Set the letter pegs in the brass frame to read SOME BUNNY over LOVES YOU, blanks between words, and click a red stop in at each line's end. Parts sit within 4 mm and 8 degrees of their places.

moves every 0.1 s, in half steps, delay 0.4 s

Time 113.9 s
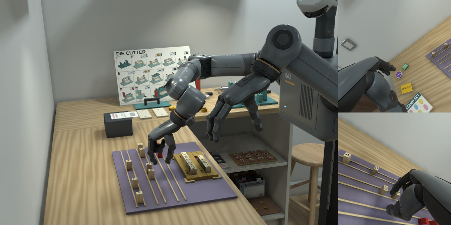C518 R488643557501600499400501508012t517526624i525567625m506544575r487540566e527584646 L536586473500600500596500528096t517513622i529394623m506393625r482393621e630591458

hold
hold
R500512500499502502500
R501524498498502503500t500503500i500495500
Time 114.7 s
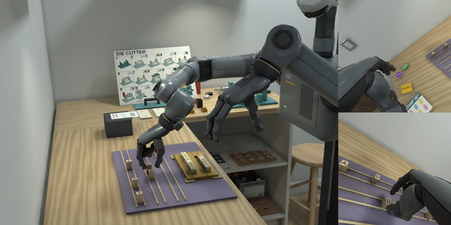C518 R481645553501600499400501508012t517527624i525567625m506544575r487540566e526585639 L536586473500600500596500528096t517513622i529394623m506393625r482393621e630591458

R500504500t501506498i500493497m500500498r500500499
Rm500500497r500500497
Rt501508498i499493498m500500497
Rt501507499m500500497r500500497
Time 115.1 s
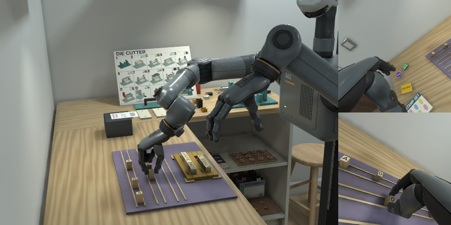C518 R481649553500600498400500508005t516531624i525560626m506544575r487540566e526587639 L536586473500600500596500528096t517513622i529394623m506393625r482393621e630591458

R502496501e500504500
R502478501m500500497r500500497e500500500
R503458502
R520444514
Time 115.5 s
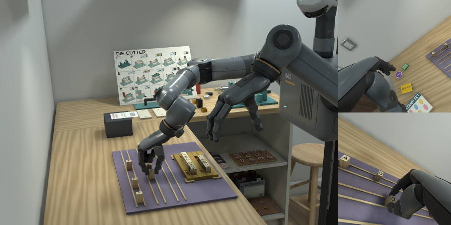C518 R481649553500600498400500508004t516531624i525559625m506544572r487540563e526587639 L536586473500600500596500528096t517513622i529394623m506393625r482393621e630591458

R541446528t502507498m500500498r500501499
R559468545
R574490556
R583502561
